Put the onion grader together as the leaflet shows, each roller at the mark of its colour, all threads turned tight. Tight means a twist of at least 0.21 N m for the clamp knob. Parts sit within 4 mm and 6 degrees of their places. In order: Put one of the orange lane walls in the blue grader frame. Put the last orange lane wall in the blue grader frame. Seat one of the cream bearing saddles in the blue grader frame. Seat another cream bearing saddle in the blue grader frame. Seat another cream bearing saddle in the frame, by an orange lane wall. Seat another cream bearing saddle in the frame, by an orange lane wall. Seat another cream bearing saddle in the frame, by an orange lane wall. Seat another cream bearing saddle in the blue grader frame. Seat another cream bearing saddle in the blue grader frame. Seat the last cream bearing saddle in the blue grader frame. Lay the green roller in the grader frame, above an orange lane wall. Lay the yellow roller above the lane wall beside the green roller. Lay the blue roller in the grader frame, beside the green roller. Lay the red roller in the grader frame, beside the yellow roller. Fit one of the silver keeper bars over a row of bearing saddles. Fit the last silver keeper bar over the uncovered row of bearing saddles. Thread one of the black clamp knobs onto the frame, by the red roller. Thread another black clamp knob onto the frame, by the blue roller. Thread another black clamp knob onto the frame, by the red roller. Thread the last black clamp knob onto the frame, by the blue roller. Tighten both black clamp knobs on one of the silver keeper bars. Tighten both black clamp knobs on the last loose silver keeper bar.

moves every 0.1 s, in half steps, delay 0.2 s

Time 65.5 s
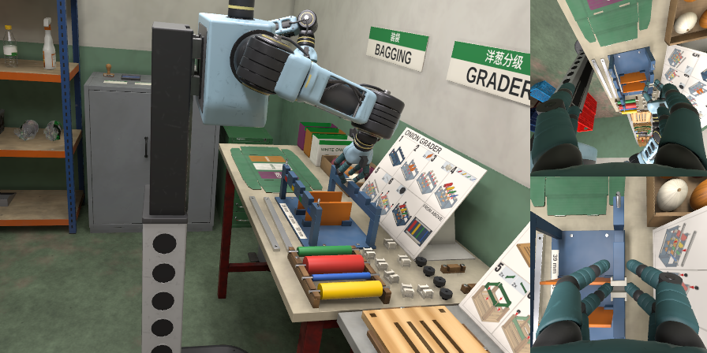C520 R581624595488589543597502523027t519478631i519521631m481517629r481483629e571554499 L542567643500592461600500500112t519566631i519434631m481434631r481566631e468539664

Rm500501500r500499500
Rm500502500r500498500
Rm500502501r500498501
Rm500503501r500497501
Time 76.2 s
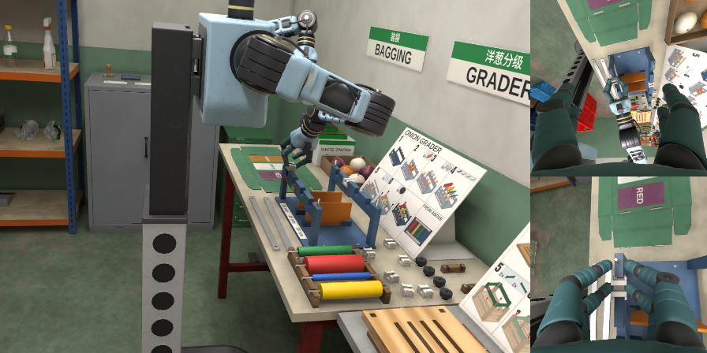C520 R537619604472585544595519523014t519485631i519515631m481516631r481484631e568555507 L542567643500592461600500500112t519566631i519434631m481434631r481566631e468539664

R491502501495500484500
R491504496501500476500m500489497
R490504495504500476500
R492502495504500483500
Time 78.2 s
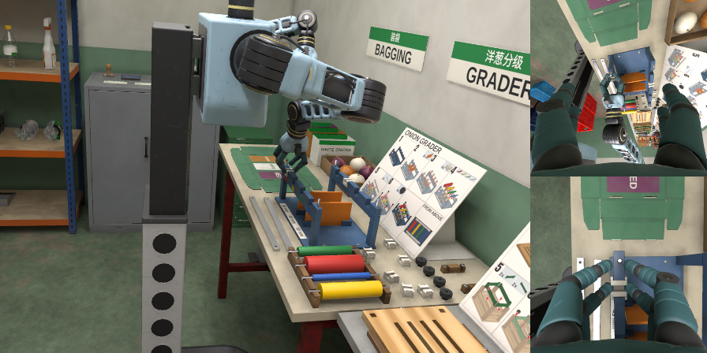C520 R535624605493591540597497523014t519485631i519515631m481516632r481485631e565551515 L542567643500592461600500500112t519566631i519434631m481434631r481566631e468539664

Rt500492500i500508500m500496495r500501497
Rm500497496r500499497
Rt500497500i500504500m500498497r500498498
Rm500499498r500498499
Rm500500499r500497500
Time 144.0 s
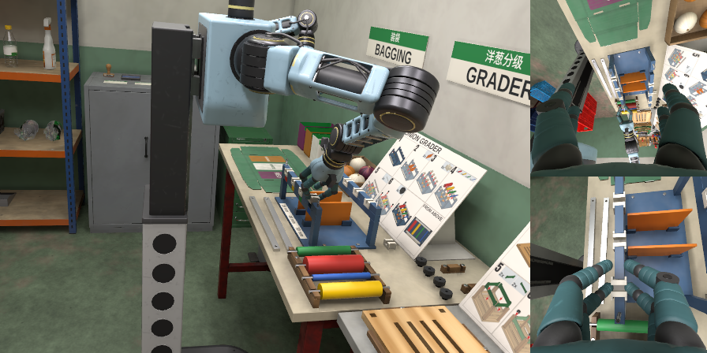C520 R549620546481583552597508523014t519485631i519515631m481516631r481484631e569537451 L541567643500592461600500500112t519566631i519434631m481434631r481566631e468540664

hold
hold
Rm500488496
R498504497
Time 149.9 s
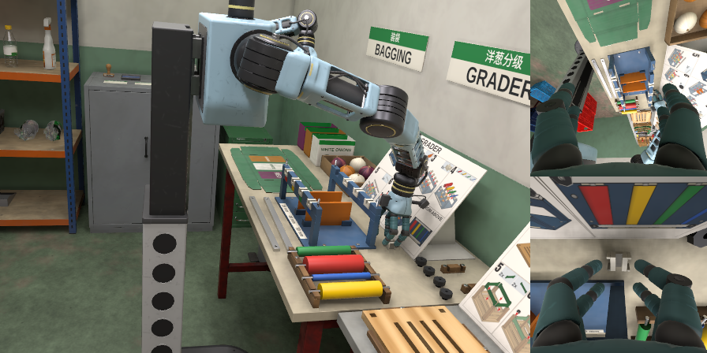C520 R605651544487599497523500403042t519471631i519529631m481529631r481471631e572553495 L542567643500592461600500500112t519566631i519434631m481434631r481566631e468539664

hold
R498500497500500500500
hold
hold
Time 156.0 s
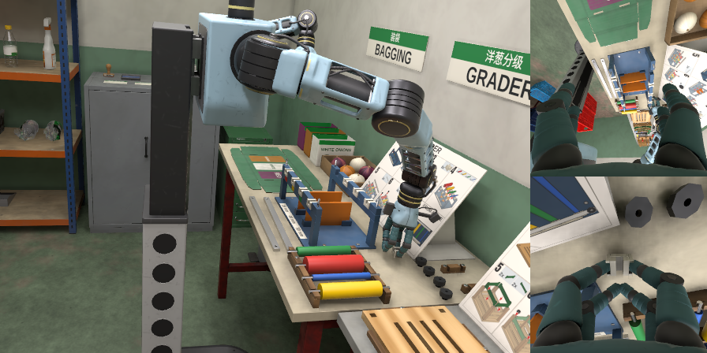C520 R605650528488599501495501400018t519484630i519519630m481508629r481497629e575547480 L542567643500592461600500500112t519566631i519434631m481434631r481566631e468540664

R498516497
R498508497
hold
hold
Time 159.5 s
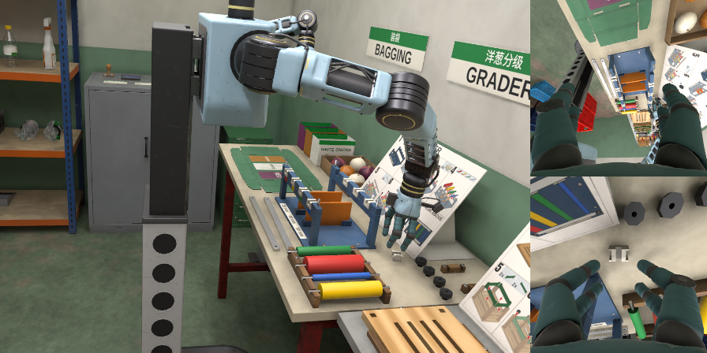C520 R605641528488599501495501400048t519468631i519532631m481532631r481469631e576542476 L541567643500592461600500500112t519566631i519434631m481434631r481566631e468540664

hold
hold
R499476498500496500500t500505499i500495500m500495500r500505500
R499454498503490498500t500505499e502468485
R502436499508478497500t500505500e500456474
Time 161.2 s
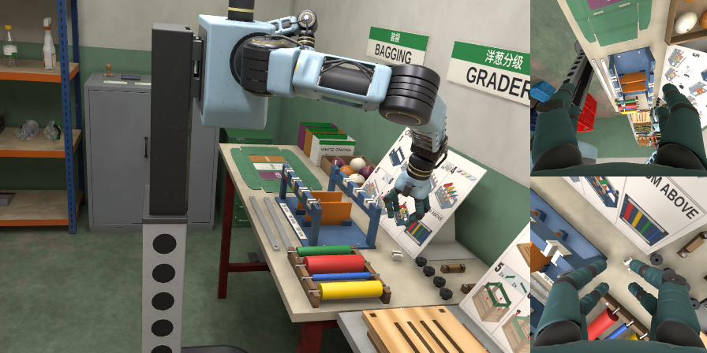C520 R608627531499595530588516455029t519477631i519522631m481523631r481477631e572539457 L541567643500592461600500500112t519566631i519434631m481434631r481566631e468540664

R502572499514452474500
R502570499510468482500
R501564497507482488500
R499542498
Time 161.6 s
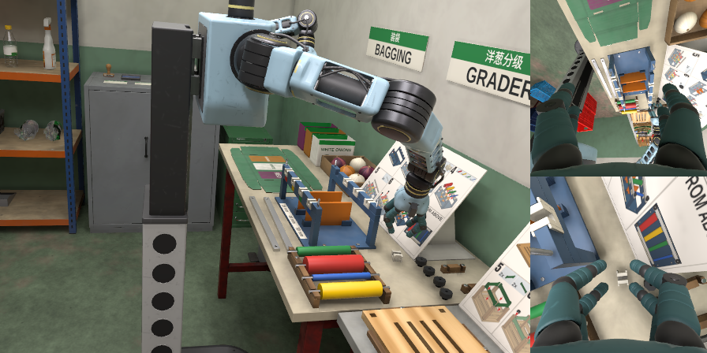C520 R609639531502591541600502491030t519477631i519523631m481523631r481477632e570546457 L542567643500592461600500500112t519566631i519434631m481434631r481566631e468539664

hold
hold
hold
hold
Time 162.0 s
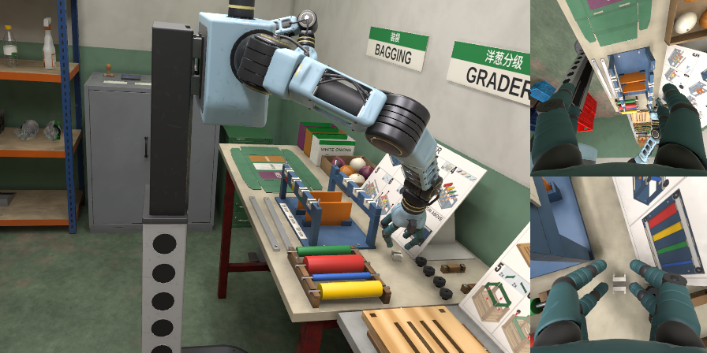C520 R609644532503591542600500495030t519477631i519523631m481523631r481477632e570550458 L542567643500592461600500500112t519566631i519434631m481434631r481566631e468539664

R499516498
R500534500499498498500
R498544501
R500542500
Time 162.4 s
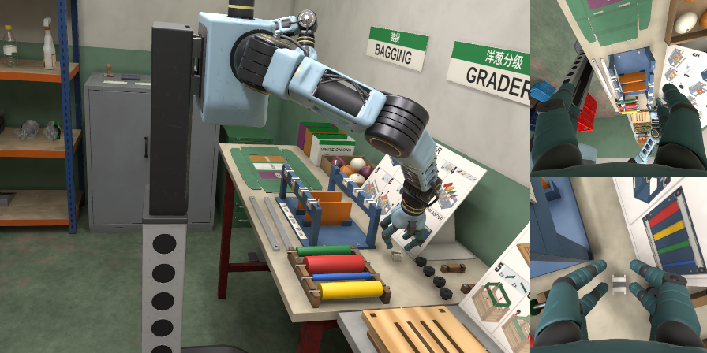C520 R609647532503591542600499495030t519477631i519523631m481523631r481477632e570552459 L542567643500592461600500500112t519566631i519434631m481434631r481566631e468539664

R497530499
hold
R498504497502500499500
hold
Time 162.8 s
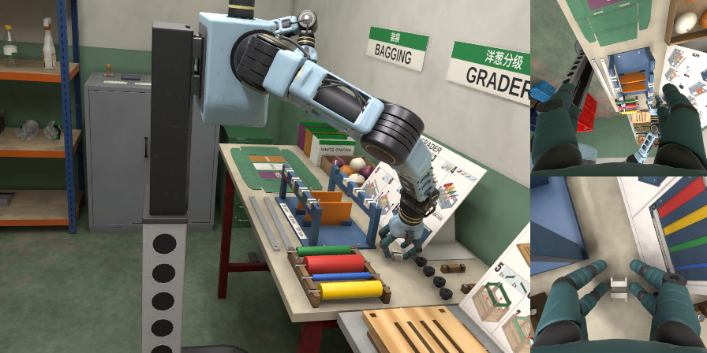C520 R609651532503591542600499495030t519477631i519523631m481523631r481477631e569555461 L541567643500592461600500500112t519566631i519434631m481434631r481566631e468539664

Rr500499500
R499504498
Rt500505500i500495500m500495500r500505500
Rr500504500
Rt500506500m500495500
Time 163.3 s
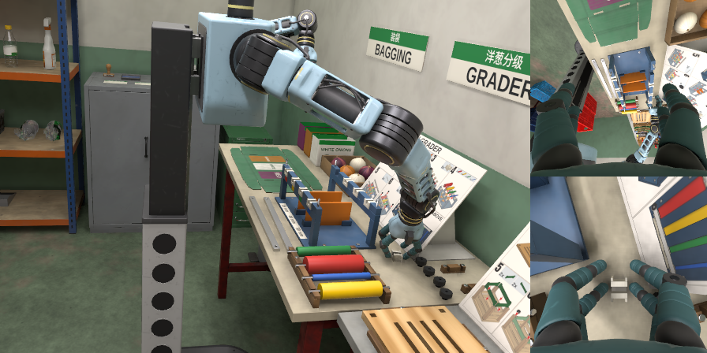C520 R609652532503591542600499495028t519478631i519522631m481523631r481477631e569556461 L541567643500592461600500500112t519566631i519434631m481434631r481566631e468539664

Rt500505500i500496500m500495500r500505500
Rt500503500i500497500m500496500
hold
Rr500505500
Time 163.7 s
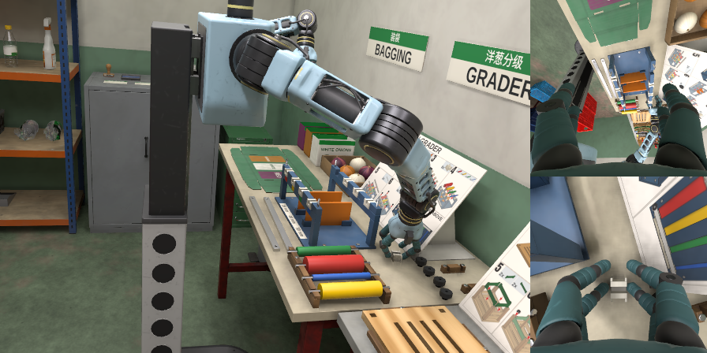C520 R609651532503591542600499495017t519484631i519517631m481518631r481478631e569556461 L541567643500592461600500500112t519566631i519434631m481434631r481566631e468539664

Rr500505500
hold
Rt500503499i500497499m500495499r500505499
Rt500501500i500500501m500499500r500507500
Ri500500501m500499500r500508499
R501490497t500499500i500501500r500509499
R501464497t500499500r500510499e506474487
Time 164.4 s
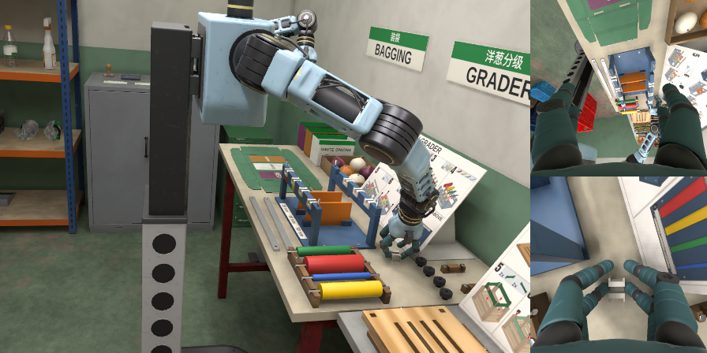C520 R609651532502591542600500495013t519486631i519515631m481516631r481479632e569556461 L541567643500592461600500500112t519566631i519434631m481434631r481566631e468539664

R499436498m500498499r500509499e509454477
R498412497r500508498
R496404500m500495498
R495400503m500494498
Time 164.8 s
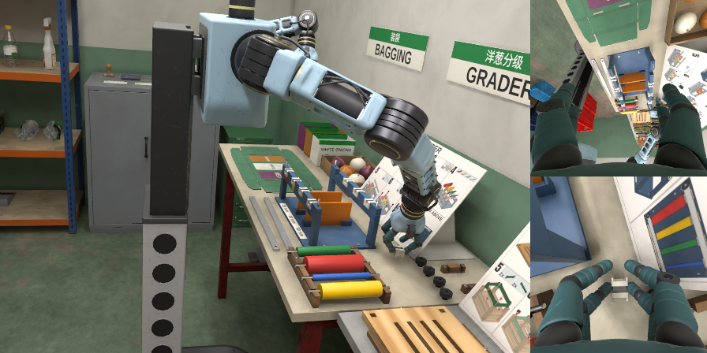C520 R609644532503591542600499495014t519485631i519515631m481519632r481484632e570550458 L542567643500592461600500500112t519566631i519434631m481434631r481566631e468540664

R493400512m500493497
R489398524500498500500m500492497e504450491
R481398541502494499500m500491497r500506497e506446498
R472398560503492498500 Le503496501
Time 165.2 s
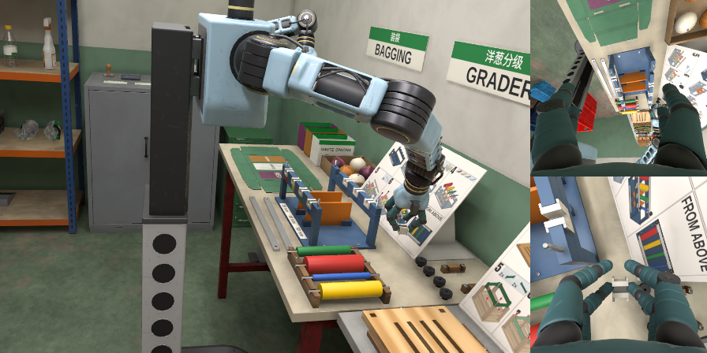C520 R608625534503591542600498496014t519485631i519515631m481519631r481484632e570541453 L542567643500592461600500500112t519566631i519434631m481434631r481566631e468540664

R463404583505490497500m500490497
R454412603505490497500
R446428620506488494500m500490497
R442442632506486494500m500490497
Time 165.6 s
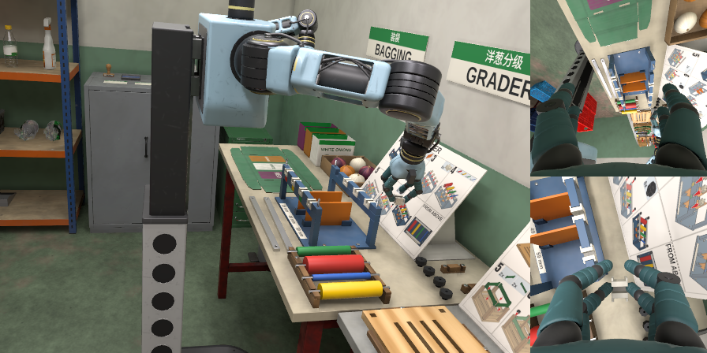C520 R603611546503590544600497500014t519485631i519515631m481518631r481484631e572532457 L542567643500592461600500500112t519566631i519434631m481434631r481566631e468539664

R437456640507486493500m500489497r500508497
R436470645507486493500
R433484647509486492500r500509497e511502621
R433496647508486490500e502506629
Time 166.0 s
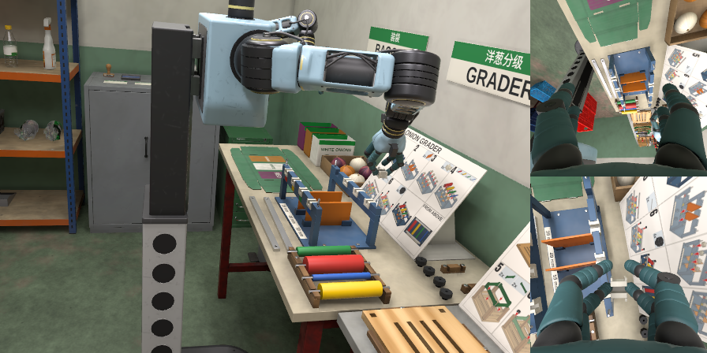C520 R594603569503588547599493508014t519485631i519515631m481516631r481483631e576530472 L542567643500592461600500500112t519566631i519434631m481434631r481566631e468539664

R433510647508486490500m500489497e492516633
R434524646508486490500r500510497e479526634
R438538637509486492500r500511496
R444554621509488492500m500489496
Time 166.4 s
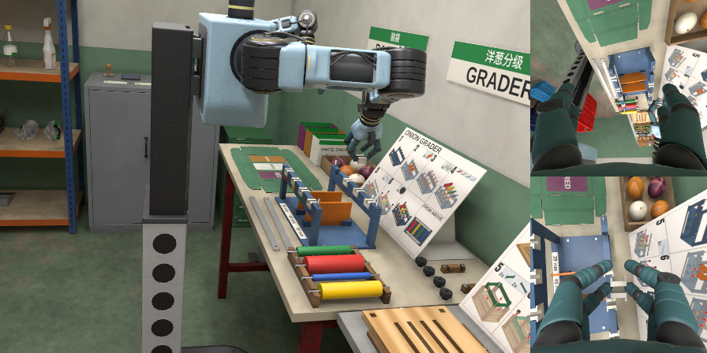C520 R582605597503586551598487516014t519485631i519515631m481516632r481483632e576532494 L542567643500592461600500500112t519566631i519434631m481434631r481566631e468539664

R458562593507492493500
R471560559r500512496
R485548529502498496500
R495532510
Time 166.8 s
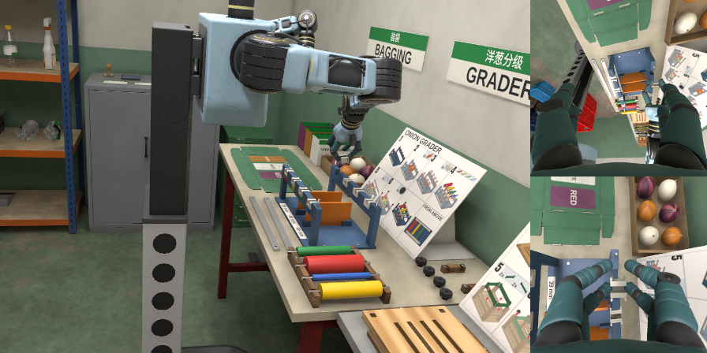C520 R576613612503585553597484521014t519485631i519515631m481516632r481483631e570540510 L541567644500592461600500500112t519566631i519434631m481434631r481566631e468539664

R498518501502498499500m500489495
Rr500512495
Rr500513495
hold
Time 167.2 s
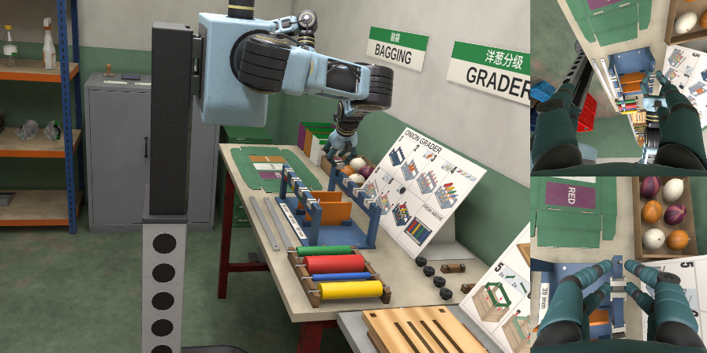C520 R575617614503584553596483521014t519485631i519515631m481516631r481483631e568543513 L542567643500592461600500500112t519566631i519434631m481434631r481566631e468539664

hold
R499504498499502498500m500488495
R499510498498502497500r500513495
R500510496
R500508496r500514495
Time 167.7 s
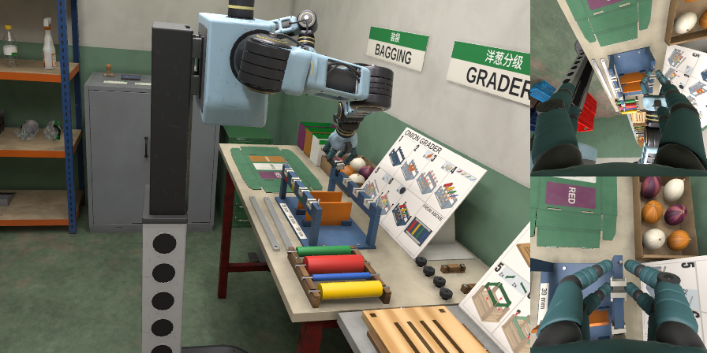C520 R575618614504585553596483521014t519485631i519515631m481516631r481484631e568544513 L542567643500592461600500500112t519566631i519434631m481434631r481566631e468539664

R501504494499500498500
R501504494496500498500
R499502498489502498500
R499502503483502496500m500487495
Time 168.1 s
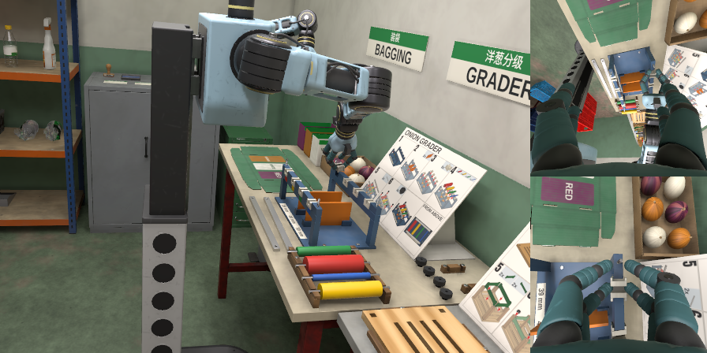C520 R576619614505585552596482521014t519485631i519515631m481516631r481484631e568544513 L542567643500592461600500500112t519566631i519434631m481434631r481566631e468539664

R500502504483502499500
R502502503486500504500r500514495
R506504501488500515500
R507506500492500524500m500487496r500515495
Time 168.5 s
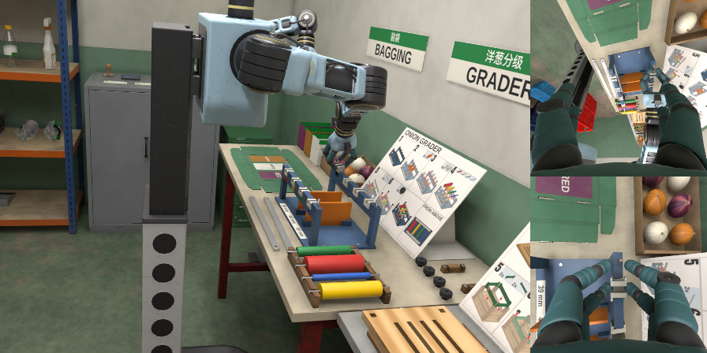C520 R576620614506589545596483522014t519485631i519515631m481516631r481484631e565544518 L541567643500592461600500500112t519566631i519434631m481434631r481566631e468539664

R506506498494500520500
R502504499499500513500m500487496
hold
hold
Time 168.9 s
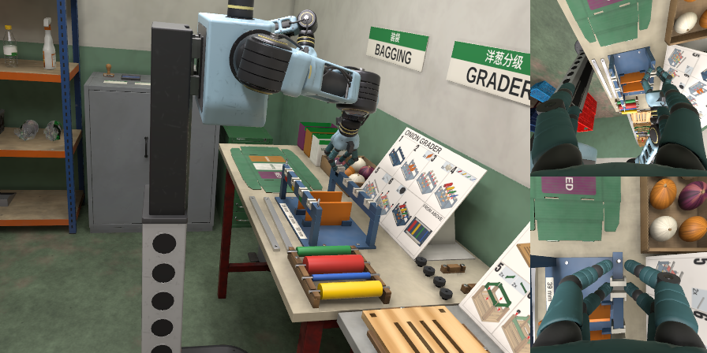C520 R577621614495591540597495522014t519485631i519515631m481515631r481484631e562548521 L542567643500592461600500500112t519566631i519434631m481434631r481566631e468539664

R498498497
Rr500516494
hold
hold
R499506498499500503500m500486494
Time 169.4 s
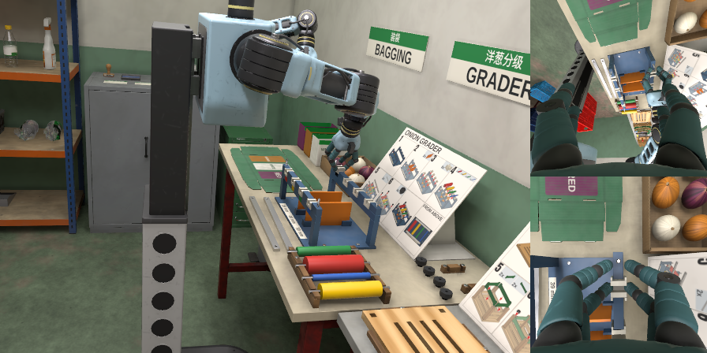C520 R577621614495591541597496522014t519485631i519515631m481516632r481484631e562548520 L542567643500592461600500500112t519566631i519434631m481434631r481566631e468539664

R501514497r500516494
R501518497499500506500
R500518496
R498512497499500503500
R498506497
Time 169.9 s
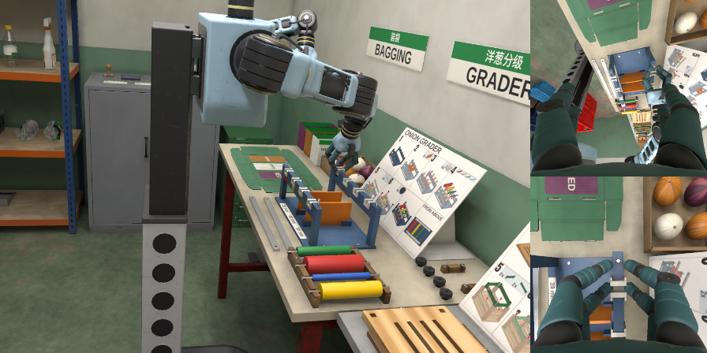C520 R577624614493591540597498522014t519485631i519515631m481516631r481484631e561550522 L541567643500592461600500500112t519566631i519434631m481434631r481566631e468539664

Rr500517493
hold
hold
Rt500489500i500511500m500497496r500505495
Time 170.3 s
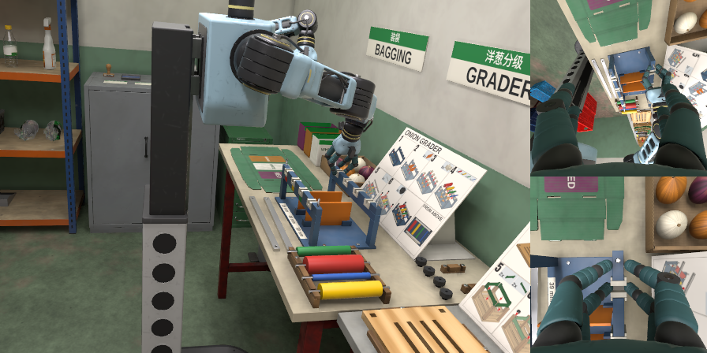C520 R577625614492591540597499522014t519485631i519515631m481516631r481484631e560551522 L541567643500592461600500500112t519566631i519434631m481434631r481566631e468539664

Rm500499496r500503495
Rm500500496r500501496
Ri500504500m500502498r500500498
Rm500503499r500499499
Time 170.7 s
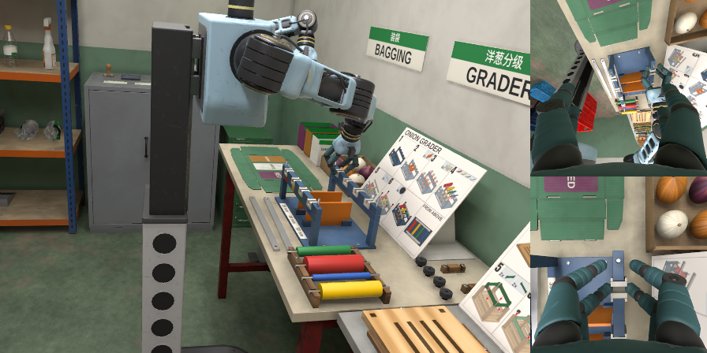C520 R577625614492591540597499522034t519475631i519525631m481517629r481483629e560551522 L542567643500592461600500500112t519566631i519434631m481434631r481566631e468539664

Rm500504500r500497500
Rm500506502r500496501
Rm500506503r500494502
Rr500494503
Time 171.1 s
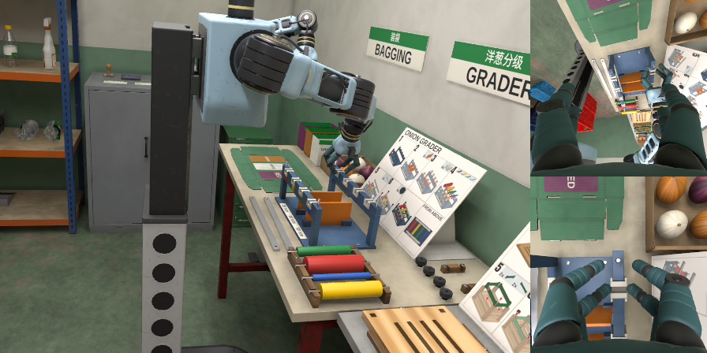C520 R577625614492591540598499522036t519474631i519526631m481521628r481481628e560551522 L542567643500592461600500500112t519566631i519434631m481434631r481566631e468539664

Rr500495502
R498488497
R497468495e512476500
R496452483499494498500
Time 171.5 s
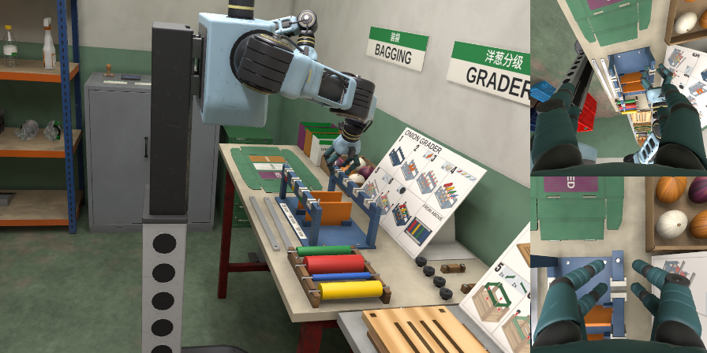C520 R577625614492591540597499522036t519474631i519526631m481526631r481475631e560551522 L542567643500592461600500500112t519566631i519434631m481434631r481566631e468539664

R495446465497486492500
R492452432494470487500
R486458393492454479500
R483468362488438474500
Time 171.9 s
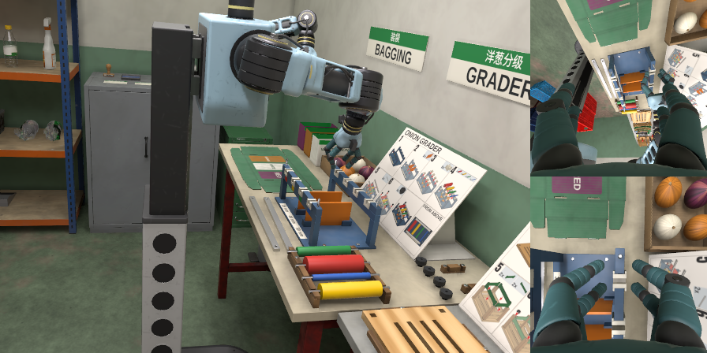C520 R576617610493592538596496529036t519474631i519526631m481526631r481475631e566544516 L542567643500592461600500500112t519566631i519434631m481434631r481566631e468539664

R479476340486430474500e549442383
R477486334484424475500e537444386
R478496331482422476500e524450390
R476504333480422477500e515460393
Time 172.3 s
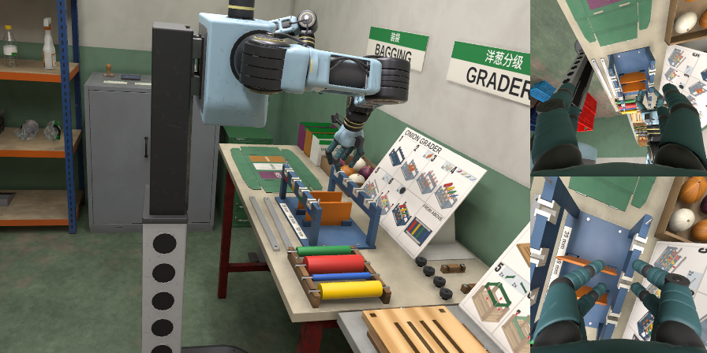C520 R574613586495595530578485561036t519474631i519526631m481526631r481475631e575534497 L542567643500592461600500500112t519566631i519434631m481434631r481566631e468540664

R476510333480422480500e506466399
R478518331479422482500e499472398
R478526331479420485500e494476404
R478534336480422487500
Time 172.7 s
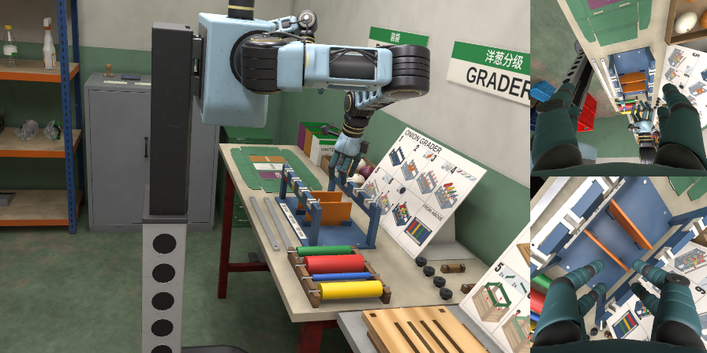C520 R570615555497599517536485592036t519474631i519526631m481526631r481475631e577528479 L541567643500592461600500500112t519566631i519434631m481434631r481566631e468540664

R478542346479426490500
R481550363481434493500
R483554388484446494500e484532434
R487554413488458496500e485550443
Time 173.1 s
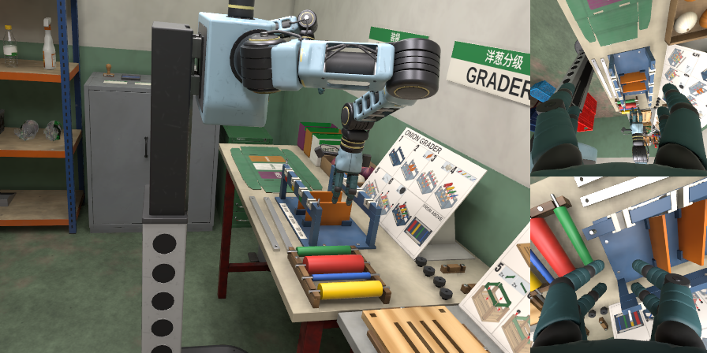C520 R567621533499600507500493600036t519474631i519526631m481526631r481475631e574526464 L541567643500592461600500500112t519566631i519434631m481434631r481566631e468539664

R491554437491470496500e484560453
R494552457493480500500e487560468
R494552473496488500500e491552487
R496548483497494499500
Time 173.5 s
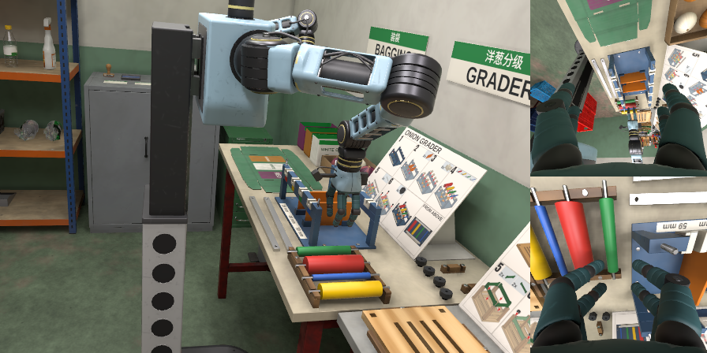C520 R565629521500600501480499598036t519474631i519526631m481526631r481475631e572534456 L542567643500592461600500500112t519566631i519434631m481434631r481566631e468539664

R497546492
R498544497
R499542498
R498534497
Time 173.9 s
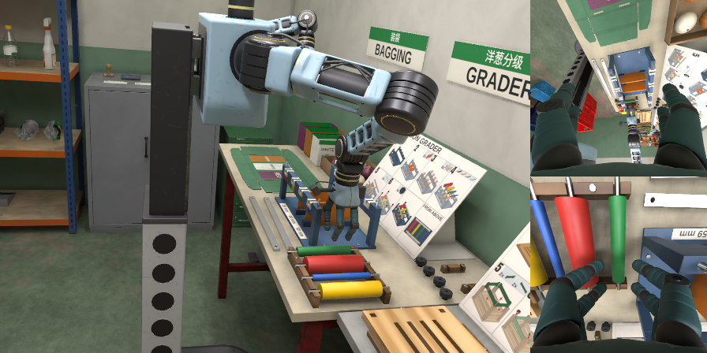C520 R565638520500600500477500597036t519474631i519526631m481526631r481475631e571540456 L542567643500592461600500500112t519566631i519434631m481434631r481566631e468539664

hold
R499510498
hold
hold
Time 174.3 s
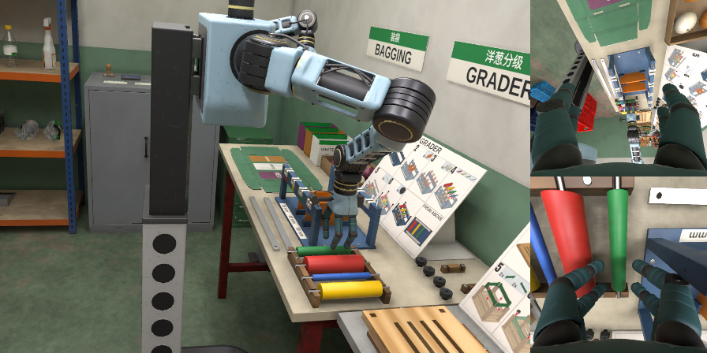C520 R565642519500600500477500597036t519474631i519526631m481526631r481475631e571543457 L542567643500592461600500500112t519566631i519434631m481434631r481566631e468539664

hold
R496514498e496516498
R495528496e491532494
R495538496e491538496
R498538497
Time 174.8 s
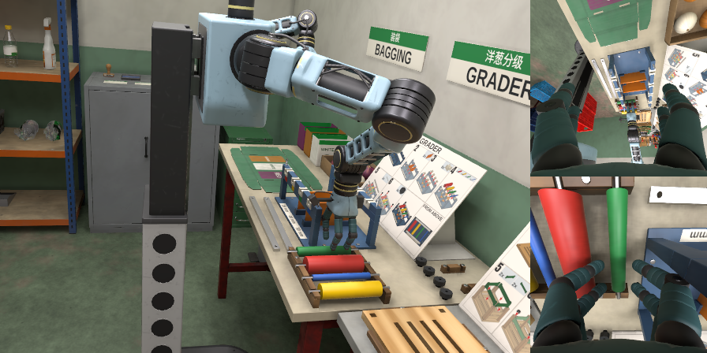C520 R565643520500600500477500597036t519474631i519526631m481526631r481475631e571545457 L542567643500592461600500500112t519566631i519434631m481434631r481566631e468539664

R499526498
R499514498
hold
hold
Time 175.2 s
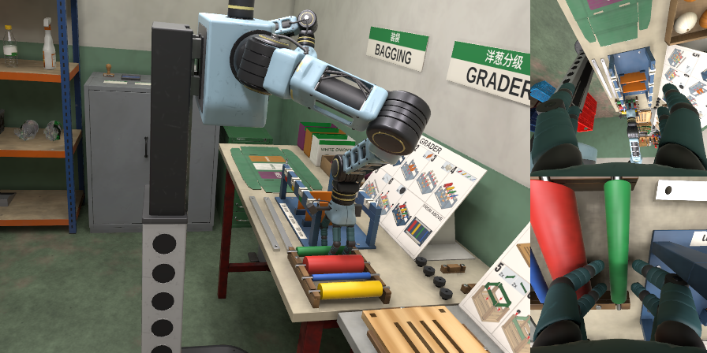C520 R565649519500600500477500597036t519474631i519526631m481526631r481475631e570549457 L542567643500592461600500500112t519566631i519434631m481434631r481566631e468539664

hold
Rt500505500i500496500m500495500r500504500
hold
Rt500505500i500496500r500504500
Rt500505500i500496500m500495500r500504500
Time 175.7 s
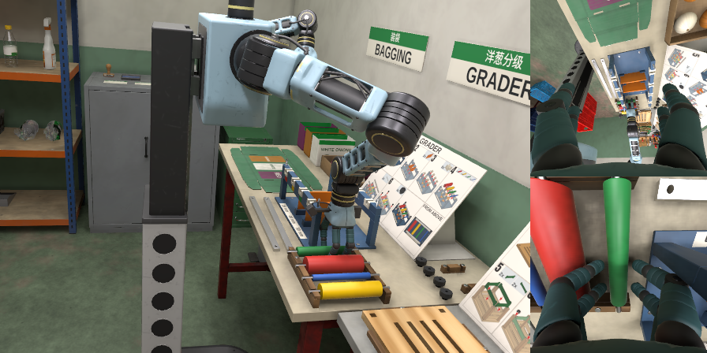C520 R565649519500600500477500597032t519476631i519524631m481524631r481476631e570549457 L542567643500592461600500500112t519566631i519434631m481434631r481566631e468539664

Rt500505500i500496500m500496500r500504500
Rt500501500i500496500m500496500r500504500
Rt500499500i500496500m500501500r500501500
Rt500510496i500486495m500485495r500514495
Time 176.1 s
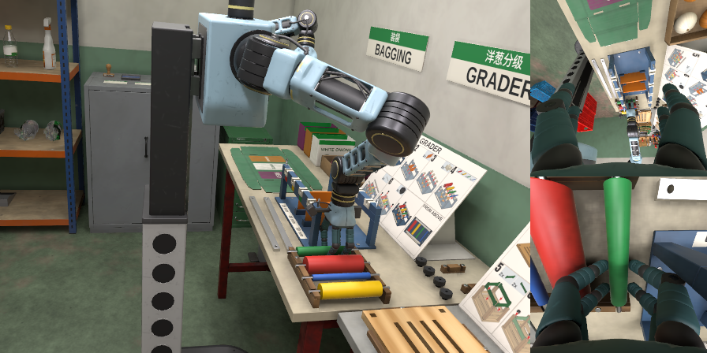C520 R565649519500600500477500597023t519480631i519519631m481520631r481480631e570549457 L542567643500592461600500500112t519566631i519434631m481434631r481566631e468539664

Rt500521491i500472487m500471486r500528487
Rt500528485i500463477m500461476r500538477
Rt500527487m500463477
Rt500526487m500463477r500536478
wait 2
